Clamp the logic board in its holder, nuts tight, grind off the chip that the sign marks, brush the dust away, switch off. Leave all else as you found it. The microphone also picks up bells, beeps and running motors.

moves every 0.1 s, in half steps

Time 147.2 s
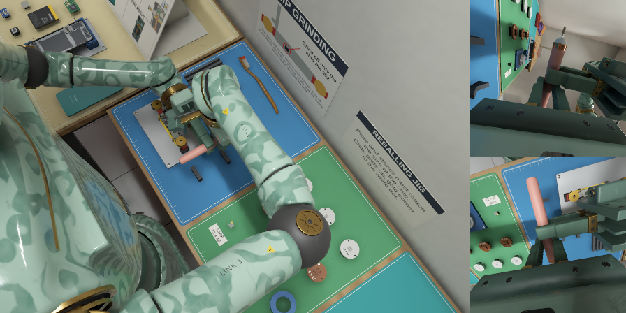C568 R496714348500600500445500584019e527649283 L493711342555500416500400500019e393694381

L500500500500500500510
L500500500500500500508
hold
hold
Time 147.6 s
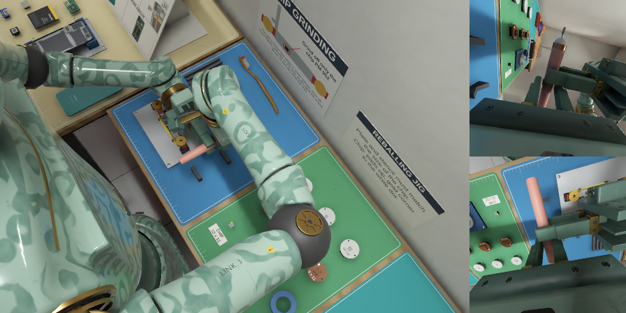C568 R496714348500600500445500584019e527649283 L493711342555500416500400500027e393694381

hold
hold
hold
hold
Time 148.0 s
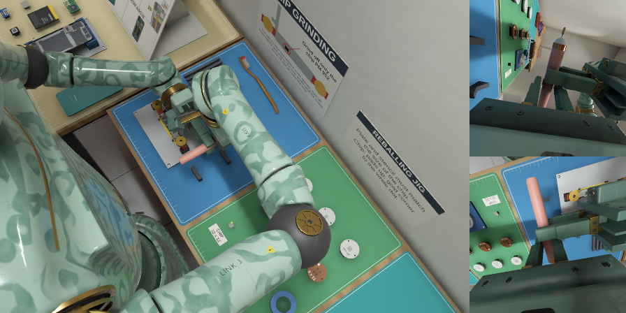C568 R496714348500600500445500584019e527649283 L493711342555500416500400500027e393694381

hold
hold
L482498526
L464500554502500499500
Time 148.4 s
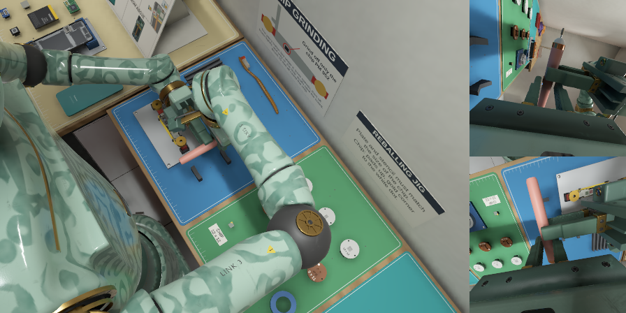C568 R496714348500600500445500584019e527649283 L491711346555500416501400500027e392694381

L453502581513502502500
L458506590526506506500
L479510585546512509500
L496516575562516513500
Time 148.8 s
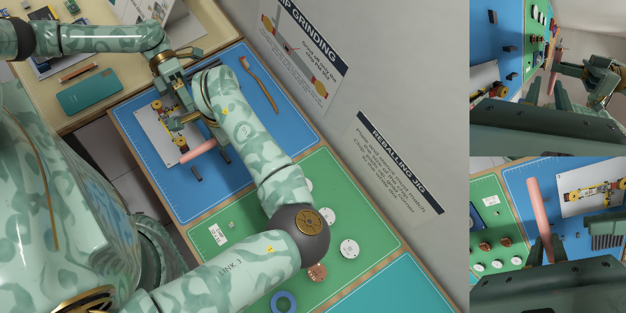C568 R495714348500600500445500584019e527649283 L485713363550523416504403476027e388686392

L506518572571518516500
L507516570568516515500
Re505478504 L505508545544510510500
Re507452512
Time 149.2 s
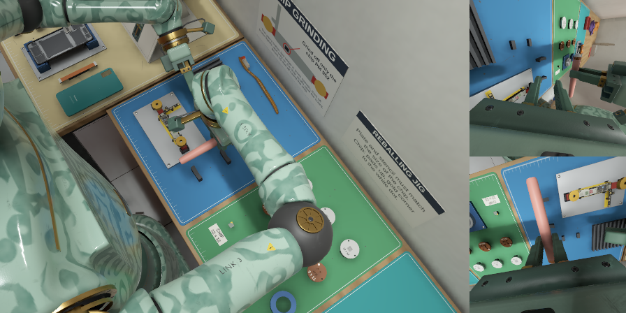C568 R496714348500600500445500584019e527647283 L486716375539558428508420440027e393676403

Re507440517 L500500500
R498498501e502440520 L499500498500500500500
R482500508500508509500e495466519 L500504521521506504500
R461500520499518519500 L503510551549512510500
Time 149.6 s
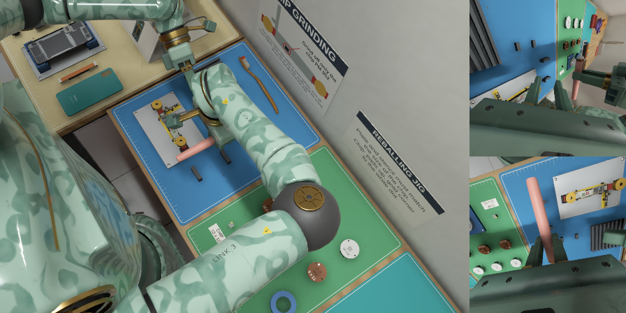C568 R493714349496600500449498586019e527637287 L486717378536566433508427432027e394674404

R437504530498526529500 L508512573566520512500
R422504541496532534500 L513512577568530511500
R413504546497536536500 L517510573560542505500
R412504547498538538500 L521510566552554503500
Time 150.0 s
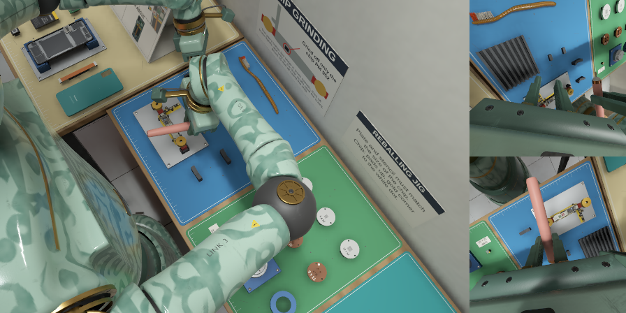C568 R477715358473596501471491595019e521645292 L489719393519591463490464407027e404668409

R412504547497538540500 L525510557542562502500
R413502548497538540500 L527510549534566499500
R412502551498540538500 L530508545530570500500
R412502551498540538500 L530508545528570501500
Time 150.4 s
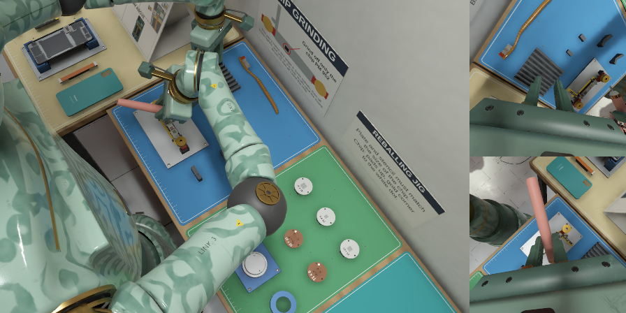C568 R459716368448585509502490600019e513657295 L495721404505598481447487416027e418666407

R413500548496538539500 L530508545528568501500
R415500549496538539500 L528508542525564500500
R421508548499536535500 L523506533521552500500
R429522542500532532500 L517506523516538500500
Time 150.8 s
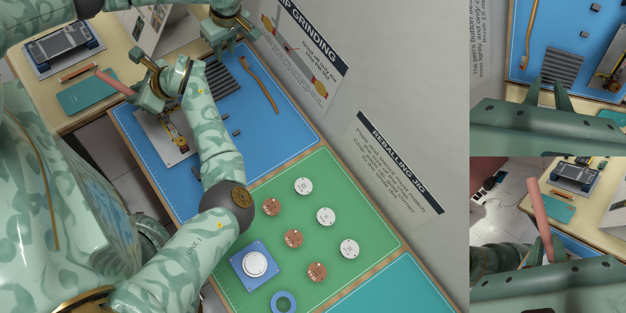C568 R442717378432570523529497596019e501667297 L500723413500600497417498444027e428664404

R451538527499522523500 L510502513511522499500
R476550514500512512500 L505500504
R493552504
R498546501 L501500497500500500500
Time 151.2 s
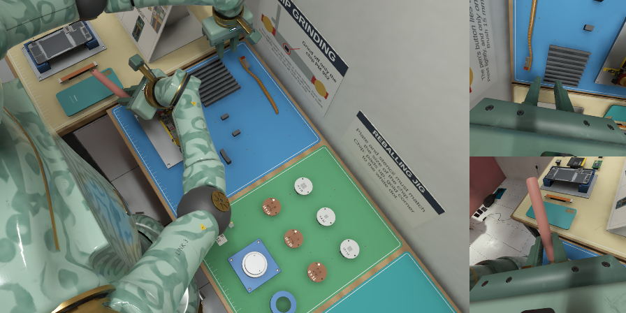C568 R437727381428564528537501593019e492674297 L501723414500600500414500449027e429664403

R502532499 L499500498
hold
hold
hold
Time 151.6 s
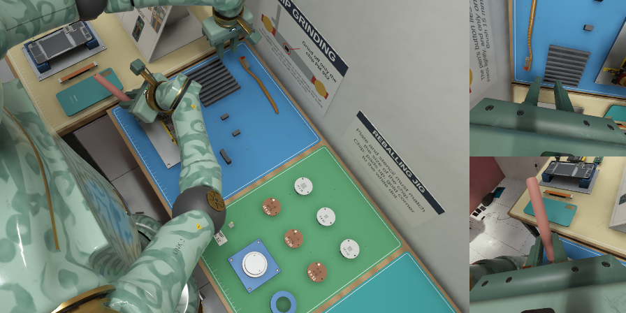C568 R437730381428564528537500593019e490675297 L501723414500600500414500449027e429664403

hold
hold
hold
hold
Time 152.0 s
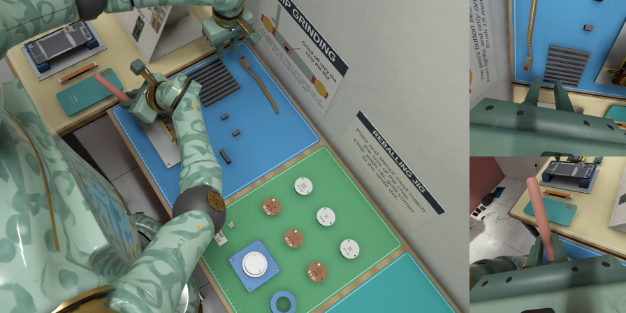C568 R437730381428564528537500593019e490675297 L501723414500600500414500449027e429664403

hold
hold
hold
hold
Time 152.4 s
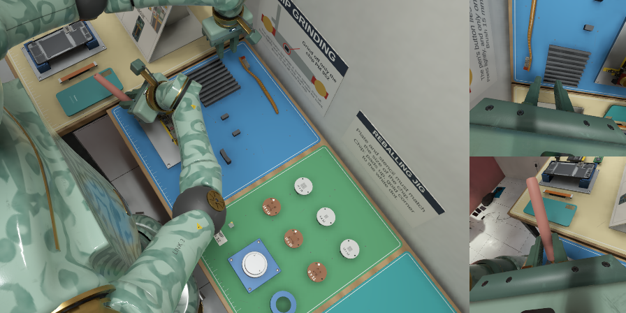C568 R437730381428564528537500593019e490675297 L501723414500600500414500449027e429664403

L500498500
hold
hold
hold
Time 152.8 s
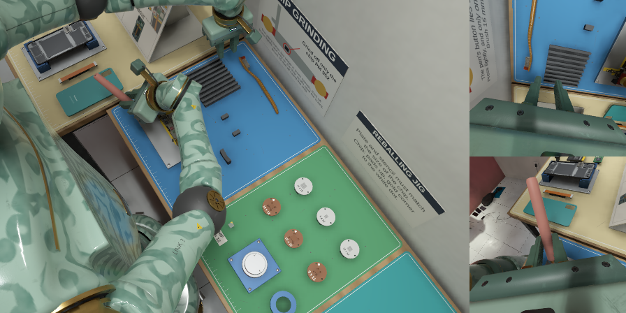C568 R437730381428564528537500593019e490675297 L501723414500600500414500449027e429664403

hold
hold
hold
hold
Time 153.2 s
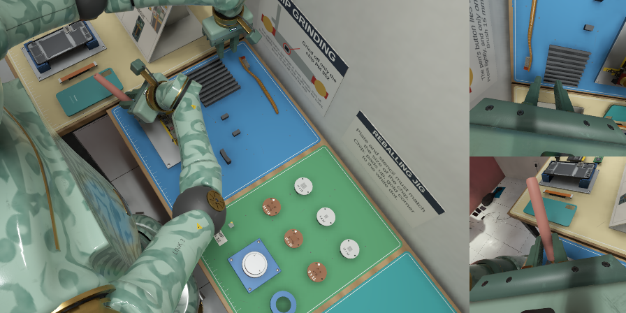C568 R437730381428564528537500593019e490675297 L501723414500600500414500449027e429664403

hold
hold
hold
hold
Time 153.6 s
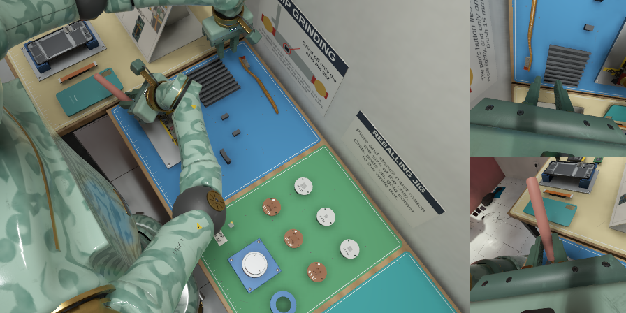C568 R437730381428564528537500593019e490675297 L501723414500600500414500449027e429664403

hold
hold
hold
hold
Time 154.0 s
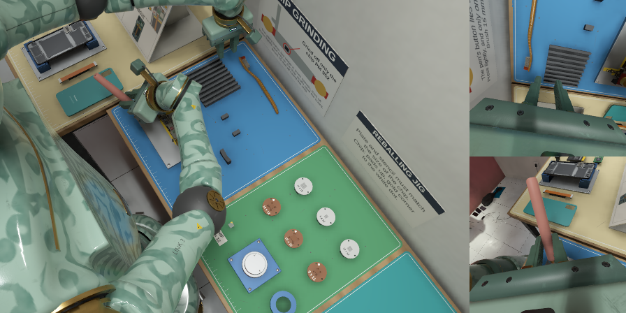C568 R437730381428564528537500593019e490675297 L501723414500600500414500449027e429664403

hold
hold
hold
hold
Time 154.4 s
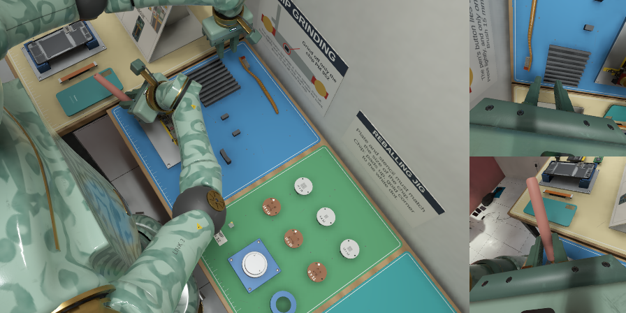C568 R437730381428564528537500593019e490675297 L501723414500600500414500449027e429664403

hold
hold
hold
hold
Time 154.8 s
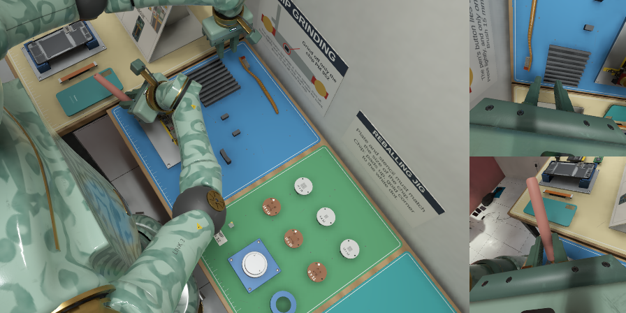C568 R437730381428564528537500593019e490675297 L501723414500600500414500449027e429664403

hold
hold
hold
hold
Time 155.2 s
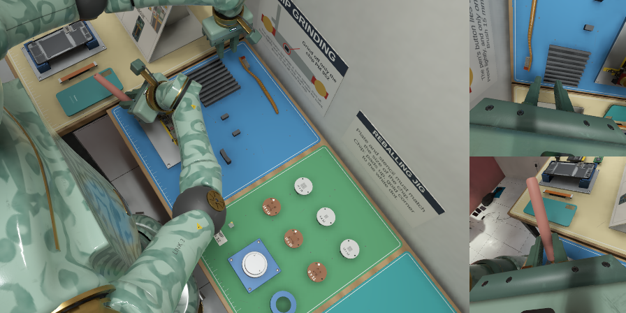C568 R437730381428564528537500593019e490675297 L501723414500600500414500449027e429664403

hold
hold
hold
hold
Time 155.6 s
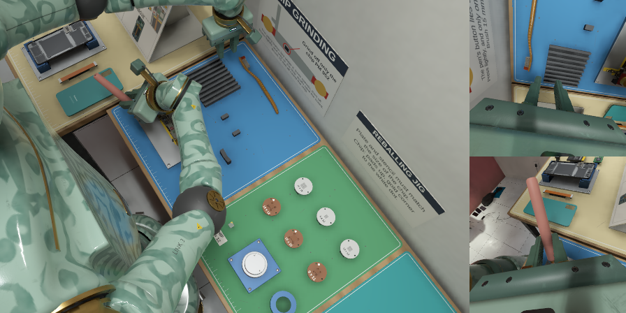C568 R437730381428564528537500593019e490675297 L501723414500600500414500449027e429664403

hold
hold
hold
hold
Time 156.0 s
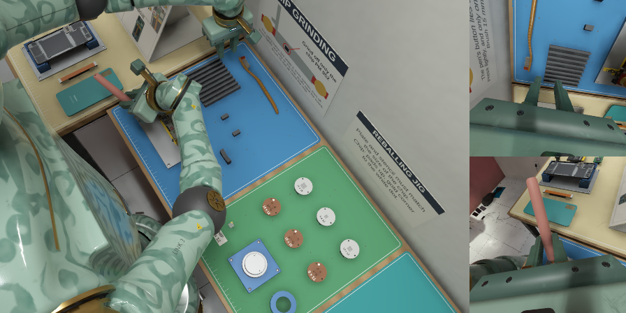C568 R437730381428564528537500593019e490675297 L501723414500600500414500449027e429664403

hold
hold
hold
hold
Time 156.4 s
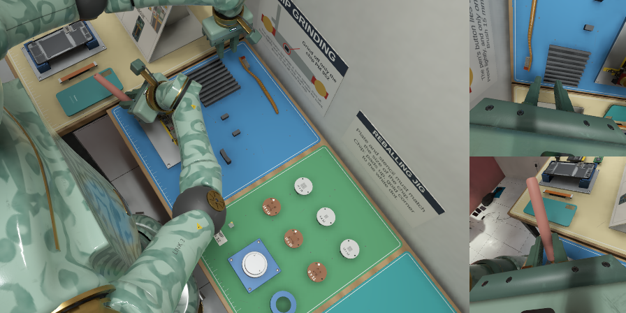C568 R437730381428564528537500593019e490675297 L501723414500600500414500449027e429664403

hold
hold
hold
hold
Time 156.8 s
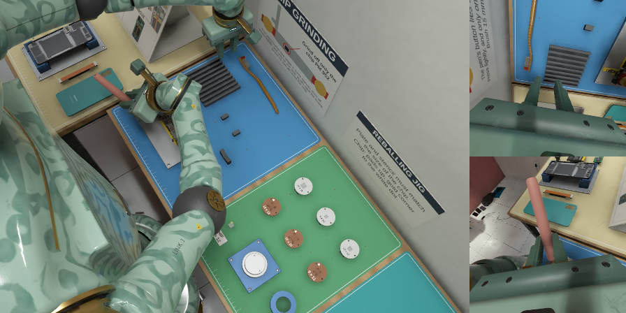C568 R437730381428564528537500593019e490675297 L501723414500600500414500449027e429664403

hold
hold
R517490493
R534482488
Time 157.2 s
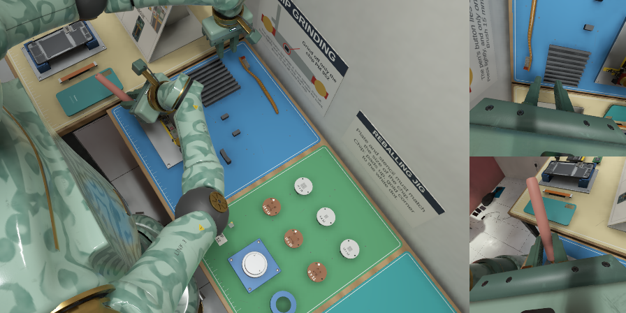C568 R439728381429564528537500593019e491675297 L501723414500600500414500449027e429664403

R546484484
R548492483
R540496485
R528498489
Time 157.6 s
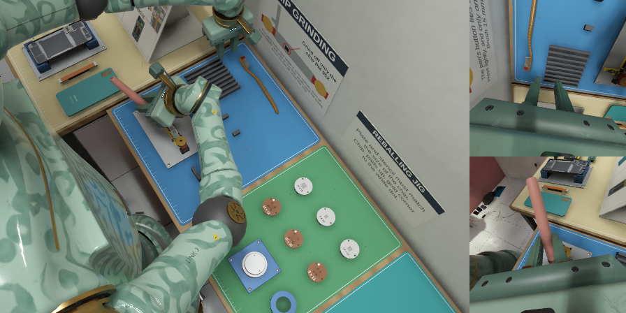C568 R448727378428564528537500593019e498674293 L501723414500600500414500449027e429664403

R515498494
R505500497
hold
hold
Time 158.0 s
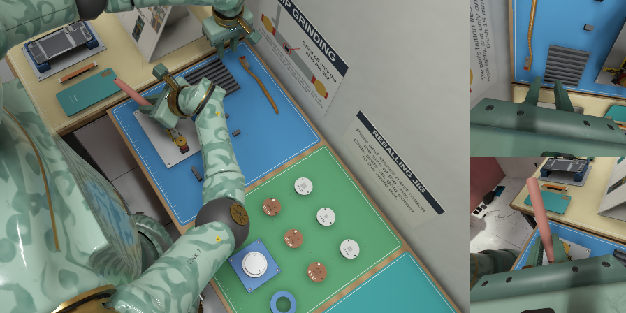C568 R449727377428564528537500593019e499674292 L501723414500600500414500449027e429664403

hold
hold
hold
hold
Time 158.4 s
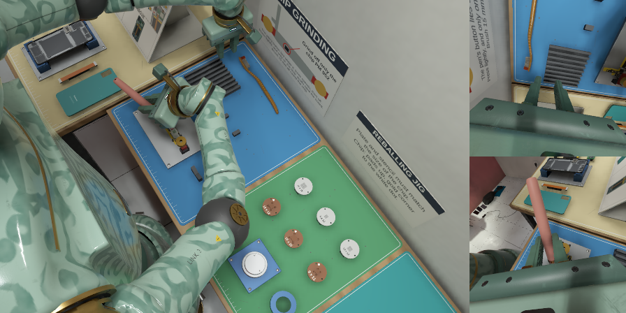C568 R449727377428564528537500593019e499674292 L501723414500600500414500449027e429664403

hold
hold
hold
hold
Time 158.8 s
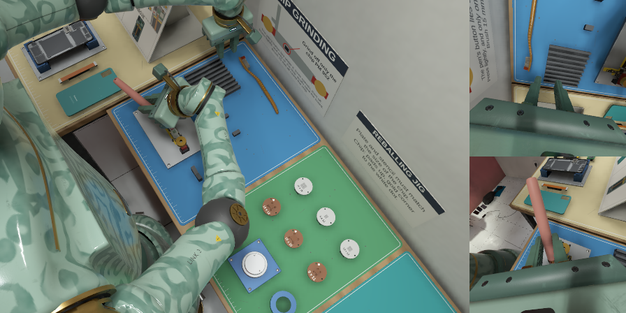C568 R449727377428564528537500593019e499674292 L501723414500600500414500449027e429664403

hold
hold
hold
hold
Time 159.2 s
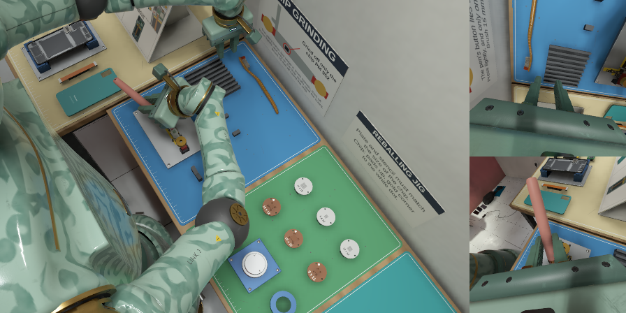C568 R449727377428564528537500593019e499674292 L501723414500600500414500449027e429664403

hold
hold
hold
hold
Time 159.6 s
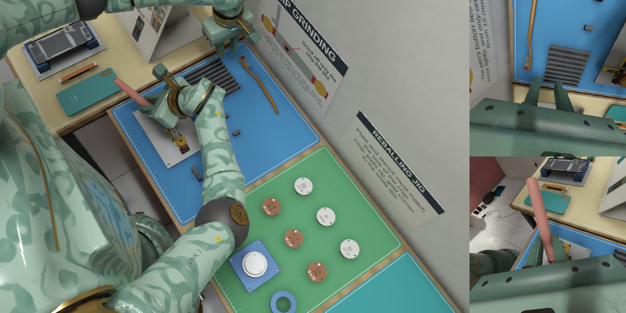C568 R449727377428564528537500593019e499674292 L501723414500600500414500449027e429664403

hold
hold
hold
hold
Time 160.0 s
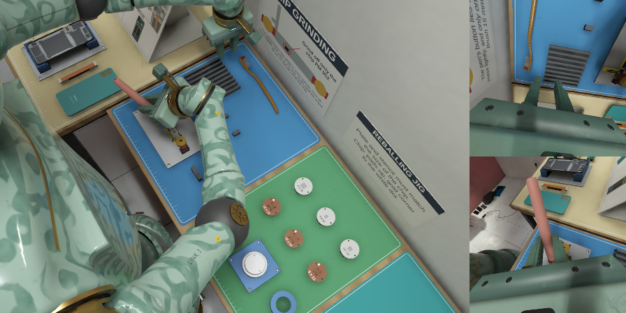C568 R449727377428564528537500593019e499674292 L501723414500600500414500449027e429664403

hold
hold
hold
hold
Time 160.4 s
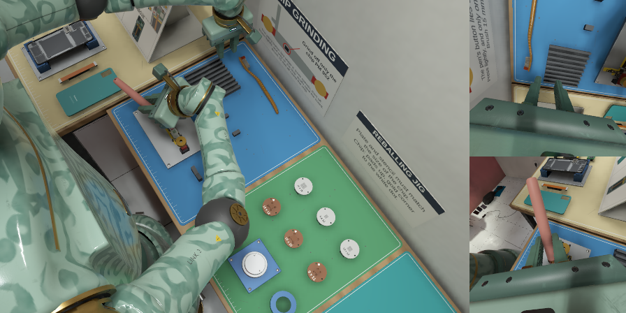C568 R449727377428564528537500593019e499674292 L501723414500600500414500449027e429664403

hold
hold
hold
hold
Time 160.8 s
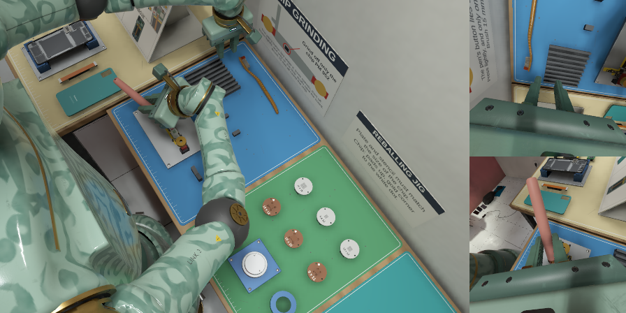C568 R449727377428564528537500593019e499674292 L501723414500600500414500449027e429664403

hold
R502502499
R505504497
R505506497
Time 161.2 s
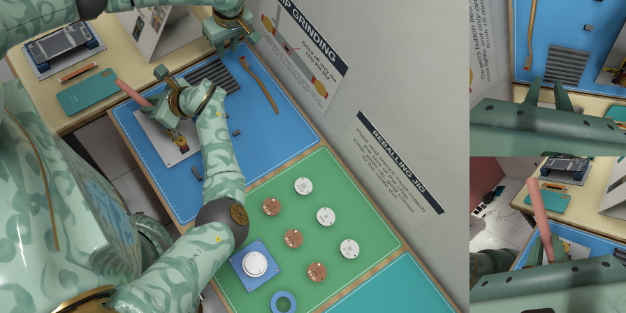C568 R450728377428564528537500593019e499674292 L501723414500600500414500449027e429664403

R505506497
hold
R502500499
hold
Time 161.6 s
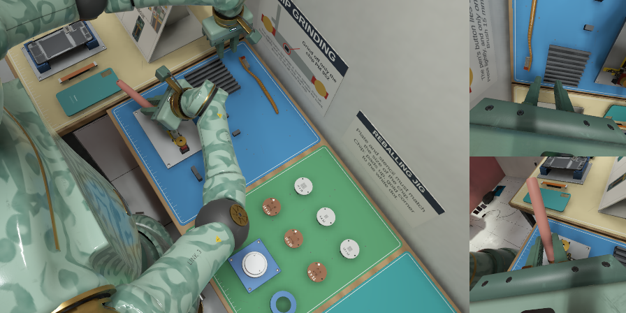C568 R451728377428564528537500593019e499675292 L501723414500600500414500449027e429664403

hold
hold
hold
hold
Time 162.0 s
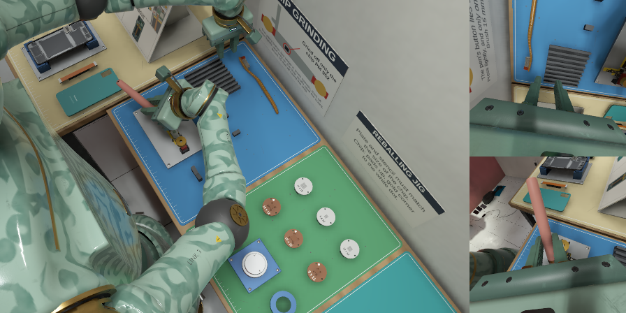C568 R451728377428564528537500593019e499675292 L501723414500600500414500449027e429664403

hold
R497500499
hold
hold
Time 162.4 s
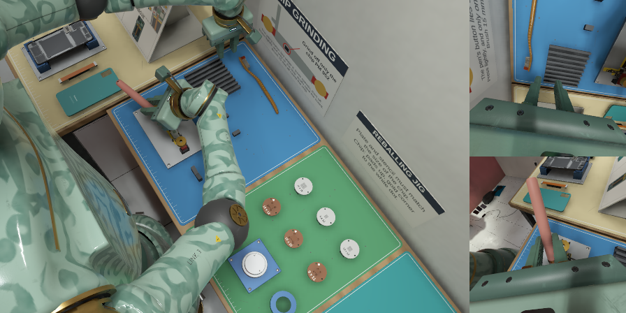C568 R450729377428564528537500593019e499675292 L501723414500600500414500449027e429664403

R498500501
hold
R498500501
hold
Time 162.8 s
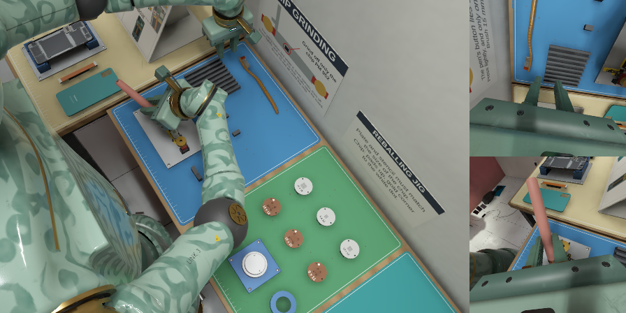C568 R450729377428564528537500593019e499675292 L501723414500600500414500449027e429664403

R497502499
hold
R498500501
R500498500
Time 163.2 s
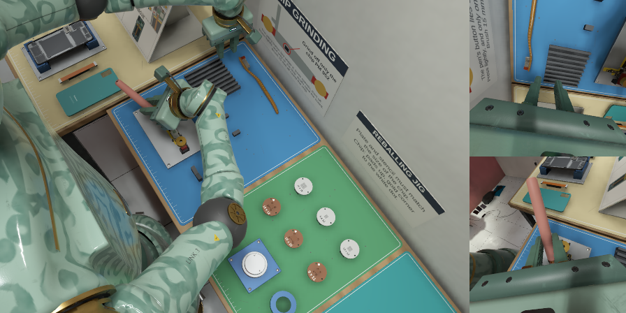C568 R450729377428564528537500593019e498675292 L501723414500600500414500449027e429664403

hold
hold
hold
hold
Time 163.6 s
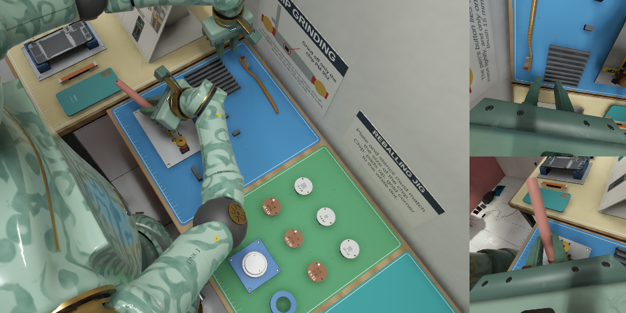C568 R450729377428564528537500593019e499675292 L501723414500600500414500449027e429664403

hold
hold
hold
hold
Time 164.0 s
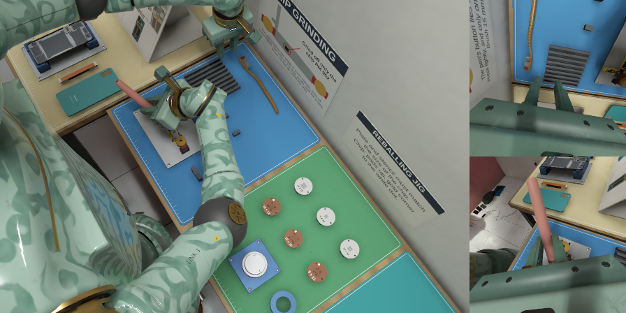C568 R450729377428564528537500593019e499675292 L501723414500600500414500449027e429664403

R500500500
hold
R501500502
R503502501
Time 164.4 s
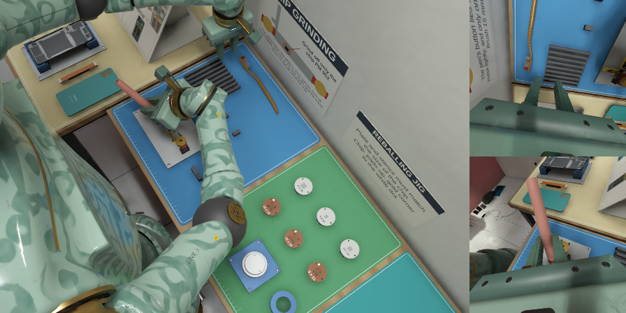C568 R450729377428564528537500593019e498675293 L501723414500600500414500449027e429664403

hold
hold
R501500502
hold
